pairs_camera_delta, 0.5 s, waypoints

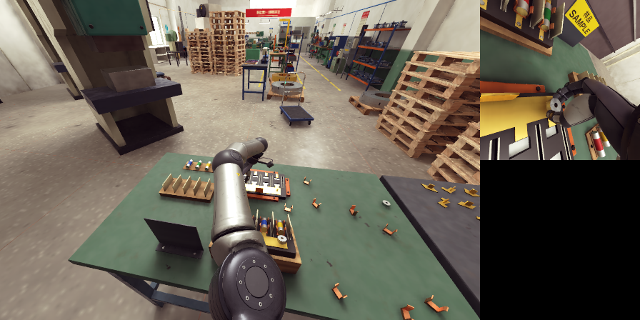R 12 111 770, 0 79 61, -85 32 -42, 22, tips 13 23 104, 20 57 105, 5 57 105, -8 34 54. Base. Head -80 38. Camera 1456, 0 -79 -62

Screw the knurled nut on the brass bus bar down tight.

position x=+0 y=+1 z=-1 rotation rx=-0.1 ry=+44.9 rz=+35.1 grip=-15 thumb thumb_x=+2 thumb_y=+12 thumb_z=-3 index index_x=-1 index_y=-7 index_z=-1 middle middle_x=+0 middle_y=-6 middle_z=-2 ring ring_x=+0 ring_y=+0 ring_z=-4 | base forward=+0 left=+0 turn_left=+0.0
